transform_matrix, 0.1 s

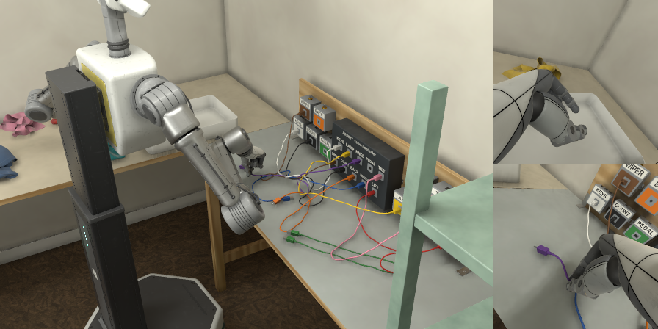R 441 -93 843, -5 13 -99, 96 27 -1, 0, tips 18 45 135, 18 57 136, 7 48 68, -11 47 60. L 381 421 981, 83 -22 -51, -26 -97 0, 13, tips 15 -30 134, 16 -71 135, 7 -47 80, -11 -43 71. Base. Camera -466 -1555 1916, 45 73 -52, 84 -54 -4
right matrix: -0.266 0.963 -0.045 0.441 0.954 0.270 0.129 -0.093 0.136 -0.009 -0.991 0.843; gripper: 0.000; thumb: 0.018 0.045 0.135; index: 0.018 0.057 0.136; middle: 0.007 0.048 0.068; ring: -0.011 0.047 0.060
left matrix: 0.489 -0.258 0.834 0.381 -0.131 -0.966 -0.222 0.421 0.863 -0.001 -0.506 0.981; gripper: 0.013; thumb: 0.015 -0.030 0.134; index: 0.016 -0.071 0.135; middle: 0.007 -0.047 0.080; ring: -0.011 -0.043 0.071
base: 0.000 0.000 0.000

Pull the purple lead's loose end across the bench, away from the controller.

right matrix: -0.266 0.963 -0.046 0.440 0.954 0.270 0.132 -0.093 0.139 -0.009 -0.990 0.822; thumb: 0.020 0.067 0.126; index: 0.022 0.033 0.126; ring: -0.011 0.046 0.060
left matrix: 0.488 -0.258 0.834 0.381 -0.131 -0.966 -0.222 0.421 0.863 -0.001 -0.505 0.981; thumb: 0.016 -0.030 0.134; index: 0.017 -0.071 0.135; middle: 0.006 -0.047 0.080
